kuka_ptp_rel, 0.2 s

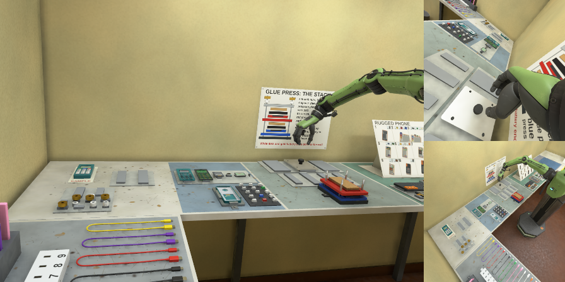R joints -52 98 48 51 85, 361 -675 135, 1 -1 -100, 96 27 1, 38, tips 15 20 124, 24 73 126, 6 73 126, -10 40 66. Torso joints 697. Base. Camera 775 914 478, 3 -97 -23, -100 -5 7

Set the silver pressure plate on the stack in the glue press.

PTP_REL {A1 0.04, A2 0.38, A3 -0.83, A4 1.40, A5 0.44}
SET_torso({t1 -20.0})
